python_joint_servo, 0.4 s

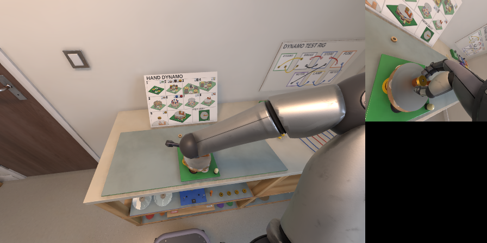R joints 150 25 36 135 -94 -65 131, 409 -114 89, 1 0 -100, 78 -63 1, 32, tips 13 17 105, 20 62 105, 5 62 105, -9 34 55. Torso joints 667. Base. Camera 132 -11 545, 72 -9 -69, -13 -99 0
arm.servo_j([2.617, 0.436, 0.627, 2.354, -1.642, -1.141, 2.282])
arm.gripper.move(0.032)
arm.move_thumb(0.013, 0.017, 0.105)
arm.move_index(0.020, 0.062, 0.105)
arm.move_middle(0.005, 0.062, 0.105)
arm.move_ring(-0.009, 0.034, 0.055)
torso.move(0.667)
base.move(0.000, 0.000, 0.000)

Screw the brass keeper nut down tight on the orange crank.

arm.servo_j([2.776, 0.768, 0.366, 2.457, -1.968, -0.641, 1.433])
arm.move_middle(0.005, 0.061, 0.105)
arm.move_ring(-0.008, 0.033, 0.056)
